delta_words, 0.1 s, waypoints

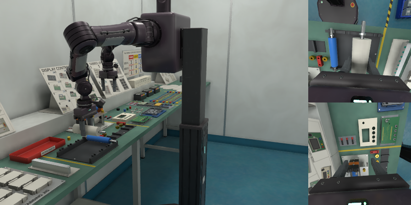R -291 310 1721, 0 100 0, 93 0 -38, 70. L -315 415 1201, 0 100 0, -39 1 -92, 43. Base. Camera 525, 0 22 97, 100 1 0

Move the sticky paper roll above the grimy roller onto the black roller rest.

R right 0 tipaway 0 L left 11 down 58 away 3 tipaway 0 close 7 B499499500
